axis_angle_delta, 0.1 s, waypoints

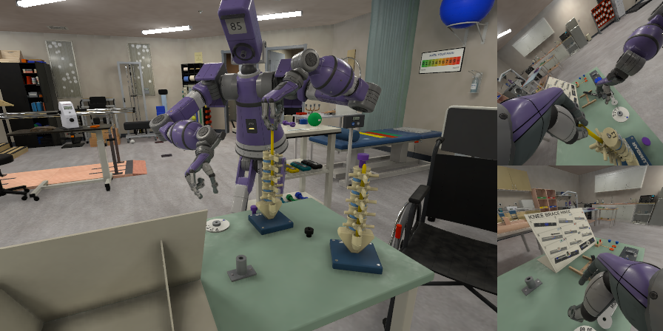R 537 17 150, 25 51 -82, 90 -44 0, 28, tips 15 17 125, 15 76 125, 6 43 74, -10 40 66. L 427 207 356, 4 -1 -100, -76 65 -4, 0, tips 16 -39 124, 24 -55 126, 7 -52 126, -10 -42 58. Base. Camera 1248 425 473, -90 -33 -28, -34 94 -2

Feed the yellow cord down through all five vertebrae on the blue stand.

right position: 0.0 0.1 0.0; rotation: -0.14 -0.17 0.98 0.3; gripper: 2.9; thumb: 0.0 0.0 0.0; index: 0.0 -0.1 0.0; middle: 0.0 0.0 0.0; ring: 0.0 0.1 0.0
left position: 0.0 0.0 -1.6; rotation: 0.34 0.94 0.02 0.7; thumb: 0.0 -0.7 -0.2; index: -0.1 0.2 -0.1; middle: 0.0 0.3 -0.2; ring: 0.0 0.0 0.0
base: 0.0 0.0 0.0
